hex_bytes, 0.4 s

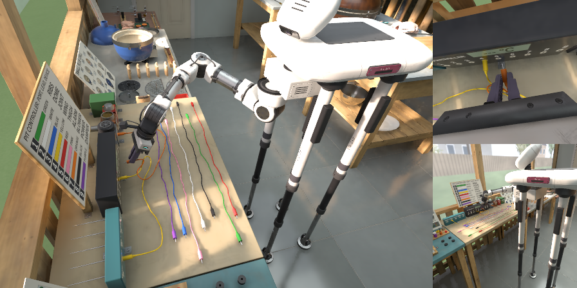R -293 793 773, -46 87 -19, -37 1 93, 11. Base. Camera 882, 4 67 74, 100 -5 0

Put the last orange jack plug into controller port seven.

7FB87D8447A380389EFFF800800800
